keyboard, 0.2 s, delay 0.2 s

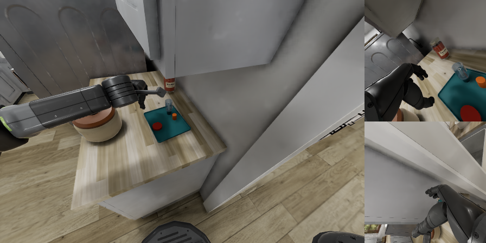R 143 -81 110, -80 2 61, 57 37 73, 96, tips 15 -12 123, 21 106 124, 4 106 125, -13 107 122, -28 104 102. L -152 331 441, -4 94 35, 9 35 -93, 56, tips 15 -12 124, 24 -82 125, 6 -83 126, -10 -40 66, -21 -39 59. Base. Camera 460, 4 72 69, 100 -6 0

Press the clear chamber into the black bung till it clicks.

L> d33 r2 w17 e2
